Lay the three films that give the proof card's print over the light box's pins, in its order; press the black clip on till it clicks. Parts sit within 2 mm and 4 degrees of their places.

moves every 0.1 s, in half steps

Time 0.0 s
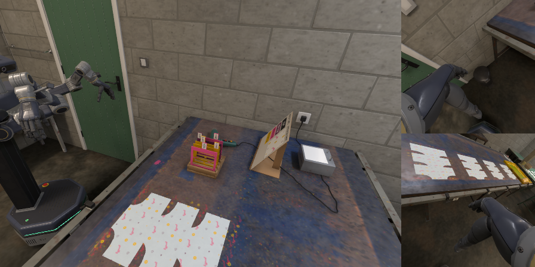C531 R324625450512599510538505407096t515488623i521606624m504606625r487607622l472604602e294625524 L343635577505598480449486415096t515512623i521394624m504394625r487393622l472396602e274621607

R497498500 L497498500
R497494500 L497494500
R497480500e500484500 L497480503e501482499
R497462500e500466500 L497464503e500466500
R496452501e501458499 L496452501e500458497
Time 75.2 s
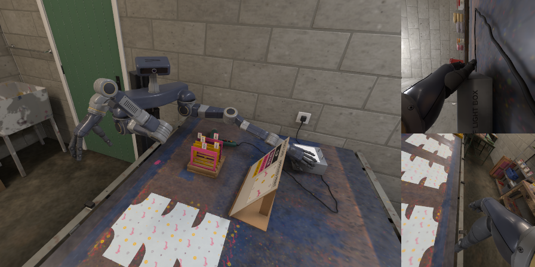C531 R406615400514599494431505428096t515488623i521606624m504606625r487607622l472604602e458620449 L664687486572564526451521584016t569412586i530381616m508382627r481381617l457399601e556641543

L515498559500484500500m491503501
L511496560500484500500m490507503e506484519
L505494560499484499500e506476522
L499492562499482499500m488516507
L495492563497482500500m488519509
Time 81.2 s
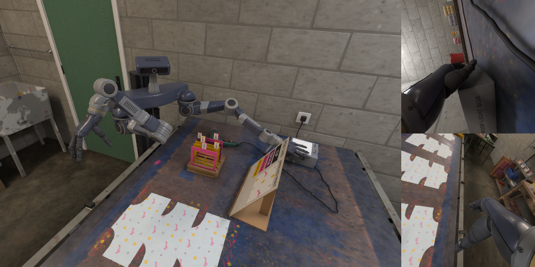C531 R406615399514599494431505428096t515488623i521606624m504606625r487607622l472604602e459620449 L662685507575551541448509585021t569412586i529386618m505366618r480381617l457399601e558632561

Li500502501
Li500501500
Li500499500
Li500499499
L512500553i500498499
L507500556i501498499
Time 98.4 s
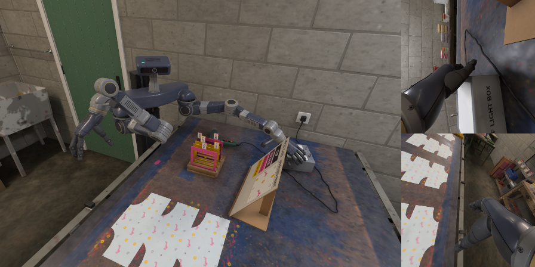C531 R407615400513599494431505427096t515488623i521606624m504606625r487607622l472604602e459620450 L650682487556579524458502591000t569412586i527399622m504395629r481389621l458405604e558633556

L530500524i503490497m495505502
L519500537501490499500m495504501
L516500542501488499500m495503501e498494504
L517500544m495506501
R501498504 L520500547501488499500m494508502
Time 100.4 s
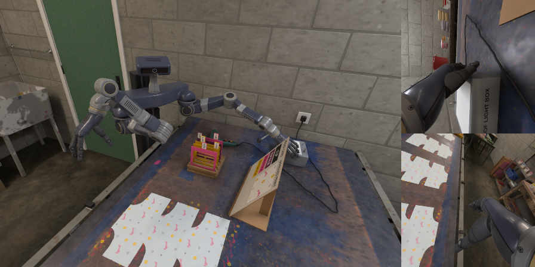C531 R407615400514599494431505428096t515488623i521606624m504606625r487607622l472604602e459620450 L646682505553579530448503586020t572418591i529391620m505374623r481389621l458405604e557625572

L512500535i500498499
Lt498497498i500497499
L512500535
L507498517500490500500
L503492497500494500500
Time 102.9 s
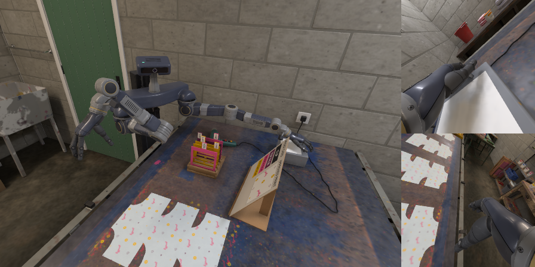C531 R407614400513599493431505428096t515488623i521606624m504606625r487607622l472604602e459620449 L670683508539592494415539535012t569412586i529388619m505381626r481389621l458405604e558642557

L496514501
hold
hold
Li499508502m500511503r501509502l502508502
Li499510502m500513503r502511502l502509502
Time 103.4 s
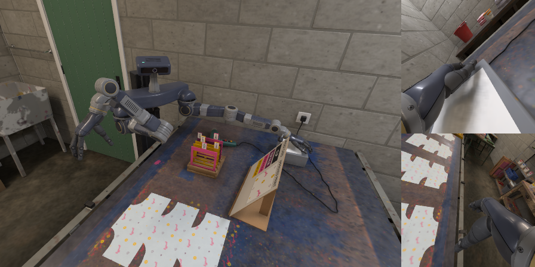C531 R407614400513599493431505428096t515488623i521606624m504606625r487607622l472604602e459620449 L670685508539592494415538535008t569412586i529392620m505387628r482393622l459409605e558643556

Li499511502m500513503r502511502l503509502
Li499511502m500513502r502512502l503510501
Li498512502m500513502r501513502l503510501
Li498512501m500513501r501513501l499500500
Li500500501m500513500r500501500l499497500
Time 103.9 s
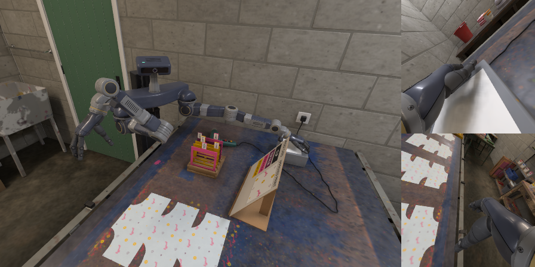C531 R407614400513599493431504428096t515488623i521606624m504606625r487607622l472604602e459620449 L671685508539592494415538535000t569412586i527406623m505407631r484409624l462418607e558643556

L493500501i501498500m500512499
Lm500512499r500498500
Lt499499500i500505500m500501500r501504500l501503501
Lt498498499i499509501m500505500r501509501l502506501
Lt496497499i498513501m500509500r501513500l503508501
Lm500512500l502507500
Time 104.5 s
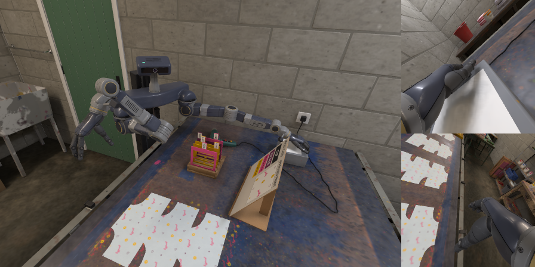C531 R407614400513599493431504428096t515488623i521606624m504606625r487607622l472604602e459620449 L671685508539592494415539535000t566410586i527408623m505412630r484411624l463421607e558643556

Lt496498499i498511500m500512499r501511500l502507500
Lt496498499i498511500m500511499r502511500l502507500
Lt496498499r502511500l502507500
Lt497498499i499510500m500511498r502511500l503507500
hold
hold
Lt499499499
Lm500510499
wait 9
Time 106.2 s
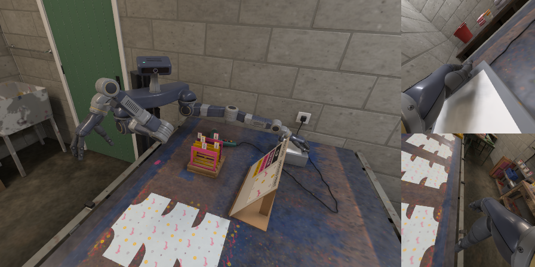C531 R408614400513599493431504428096t515488623i521606624m504606625r487607622l472604602e459620449 L671684508539592494415539536000t560406583i527411623m505415631r484414625l463424607e558642556

hold
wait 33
L476502506
L463502506
L456504507
L451504508m500512498
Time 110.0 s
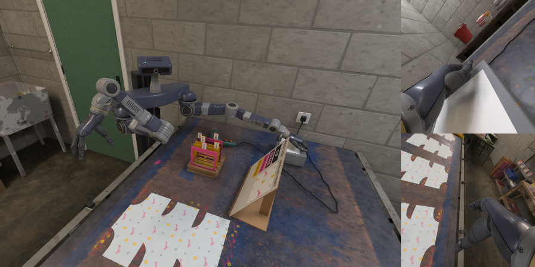C531 R408614400513599494431504428096t515488623i521606624m504606625r487607622l472604602e459620449 L668683508540592494415539536000t560406583i526408623m505412631r484410625l463423607e559640564

L447508510r502514499e500484545
L447514510e498486540
L446520508e495490537
L444524507
L444526509m501519499
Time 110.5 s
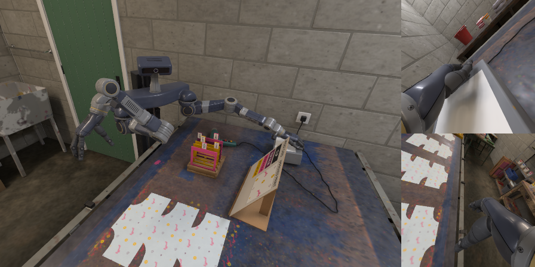C531 R408615400513599494431504428096t515488623i521606624m504606625r487607622l472604602e459620449 L660681508541591494416540537000t560406583i526404622m504406630r483404624l463420607e558634574

L443528511
L443528511
L444528512
L455530513
hold
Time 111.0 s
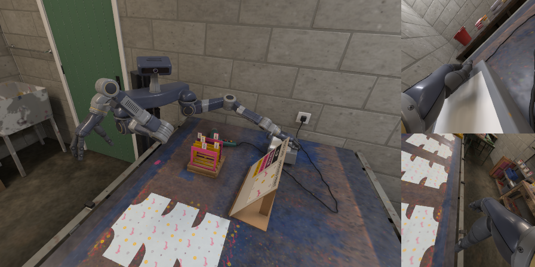C531 R407615400513599494431505428096t515488623i521606624m504606625r487607622l472604602e458620449 L653681508541591494416540538000t560406583i526405622m505405630r484402624l464420607e557632580

hold
Ll501510500
L478518514r502522500
hold
hold
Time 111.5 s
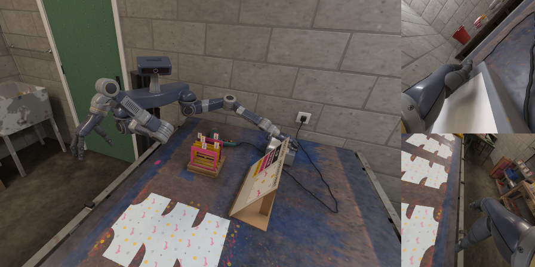C531 R408615400513599494431504428096t515488623i521606624m504606625r487607622l472604602e458620449 L652683508539592494416538538000t560406583i527409623m505409631r484405624l465422607e557632580

hold
hold
Lm500515498
hold
hold
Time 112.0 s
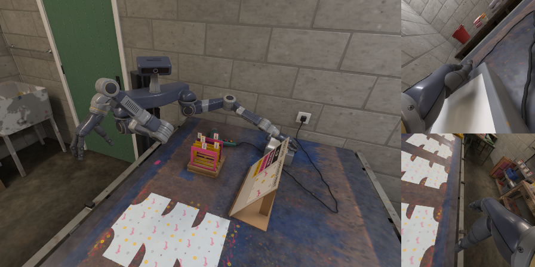C531 R407614400513599494431505428096t515488623i521606624m504606625r487607622l472604602e458620449 L652684508539592495416538538000t560406583i526413623m505413631r484408624l465424607e557633580

hold
hold
hold
hold
hold
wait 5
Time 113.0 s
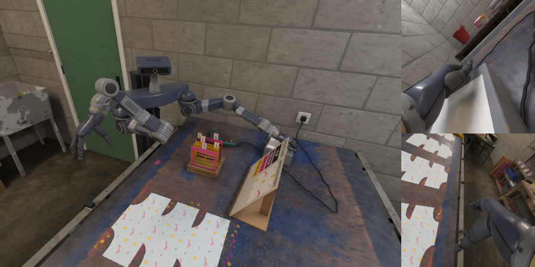C531 R407615400513599494431505428096t515488623i521606624m504606625r487607622l472604602e459620449 L651684508539592495416538538000t560406583i526415623m505415631r485410625l465426607e557633580

hold
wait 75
L483508517
L476512518
L470512521
L465512523496496504500
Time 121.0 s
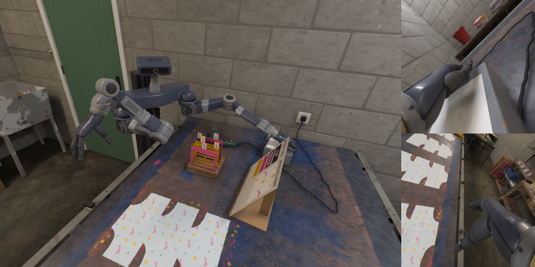C531 R408615400513599494431504428096t515488623i521606624m504606625r487607622l472604602e459620449 L650684509540592495416539538000t560406583i526413623m505413630r484408624l465423607e556633582

L463512525496496504500e493502525
L462512526494496502500
L459512526494496502500
L459512526
L457514527496494504500
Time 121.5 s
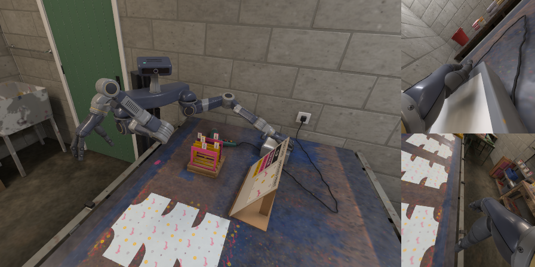C531 R408615400513599494431504428096t515488623i521606624m504606625r487607622l472604602e458620449 L645684510540591493417539541000t560406583i526409623m505409630r484404624l465421607e554631587

L456516526496496504500
L454518527
L459516529496494501500
L463514530
L464512532496494504500
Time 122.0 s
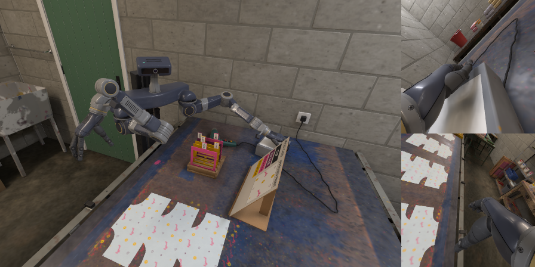C531 R407615400513599494431505428096t515488623i521606624m504606625r487607622l472604602e458620449 L639684512540591492419539543000t560406583i527411623m506410630r485403624l465422607e552631592

L463514530496494504500e490508525
L463514530496494504500
L469514528
hold
hold
